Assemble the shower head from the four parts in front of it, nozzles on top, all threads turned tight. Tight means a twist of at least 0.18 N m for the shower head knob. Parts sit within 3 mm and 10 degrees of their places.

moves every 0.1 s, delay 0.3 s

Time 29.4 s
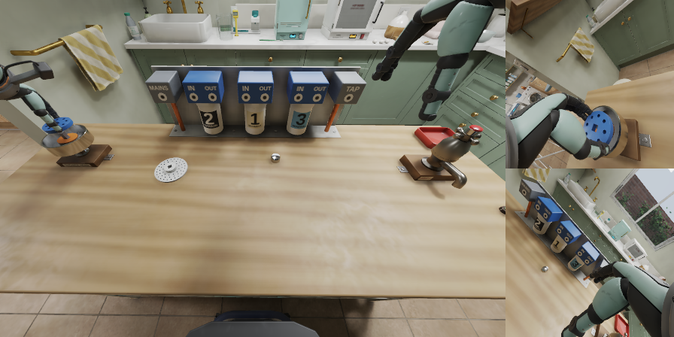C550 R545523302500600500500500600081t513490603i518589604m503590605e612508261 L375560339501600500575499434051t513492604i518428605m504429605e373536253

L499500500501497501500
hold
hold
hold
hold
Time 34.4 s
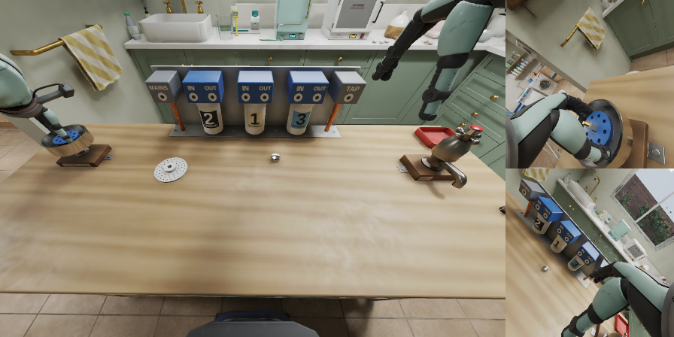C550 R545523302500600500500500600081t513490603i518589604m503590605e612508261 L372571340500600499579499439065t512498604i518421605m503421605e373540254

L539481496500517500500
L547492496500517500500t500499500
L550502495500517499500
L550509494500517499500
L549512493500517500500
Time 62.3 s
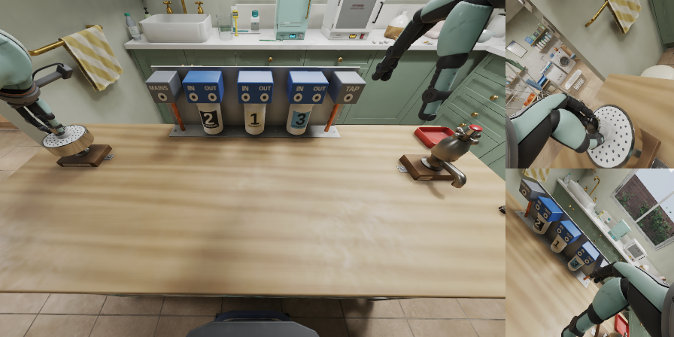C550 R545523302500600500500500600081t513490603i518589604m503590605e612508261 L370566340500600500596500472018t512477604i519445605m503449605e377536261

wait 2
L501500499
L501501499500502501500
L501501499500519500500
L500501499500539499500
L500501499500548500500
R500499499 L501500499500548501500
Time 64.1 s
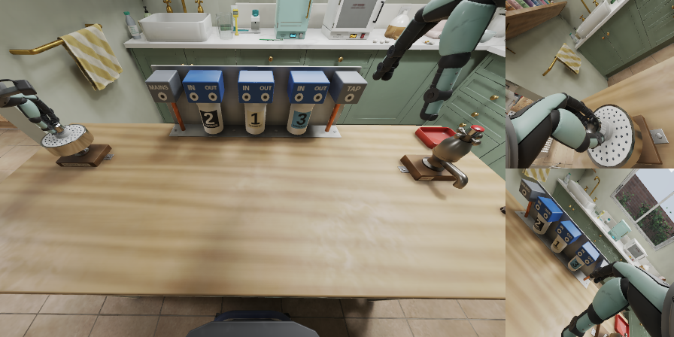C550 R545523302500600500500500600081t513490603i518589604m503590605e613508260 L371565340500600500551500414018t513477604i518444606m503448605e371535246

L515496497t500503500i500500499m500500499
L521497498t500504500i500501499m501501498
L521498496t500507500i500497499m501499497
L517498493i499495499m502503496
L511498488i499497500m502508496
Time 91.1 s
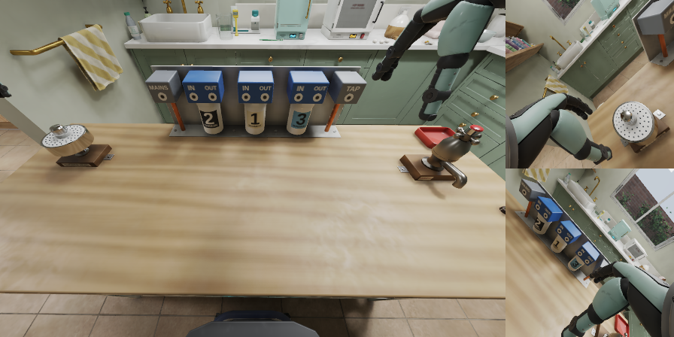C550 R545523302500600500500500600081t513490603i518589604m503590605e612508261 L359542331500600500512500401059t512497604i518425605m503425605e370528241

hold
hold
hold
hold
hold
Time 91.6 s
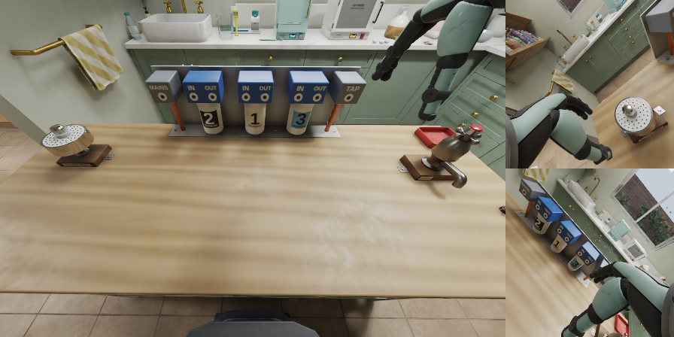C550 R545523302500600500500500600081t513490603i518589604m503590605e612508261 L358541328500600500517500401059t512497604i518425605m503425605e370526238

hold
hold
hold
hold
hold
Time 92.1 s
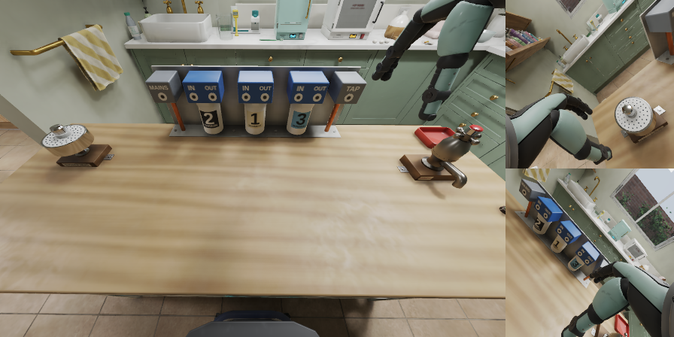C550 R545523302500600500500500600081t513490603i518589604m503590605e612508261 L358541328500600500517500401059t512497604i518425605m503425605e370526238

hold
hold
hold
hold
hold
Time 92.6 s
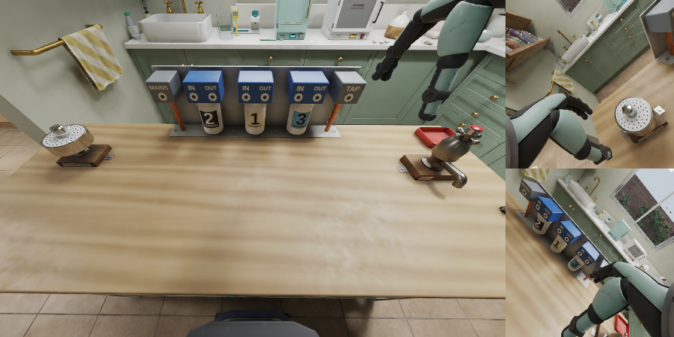C550 R545523302500600500500500600081t513490603i518589604m503590605e612508261 L358541328500600500517500401059t512497604i518425605m503425605e370526238

done
